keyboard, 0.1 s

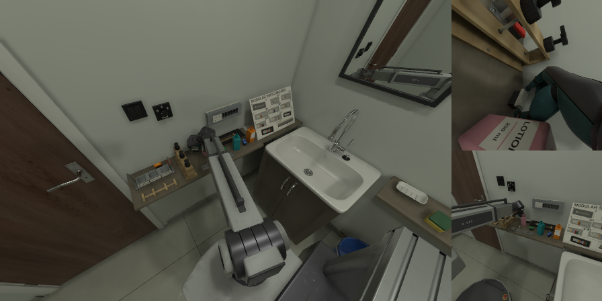R -212 734 733, 1 91 42, -100 0 2, 29, tips 15 14 122, 15 81 123, 6 36 87, -9 31 78, -19 32 70. Base. Camera 770, 0 72 69, 100 0 0

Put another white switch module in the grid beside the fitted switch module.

> x1
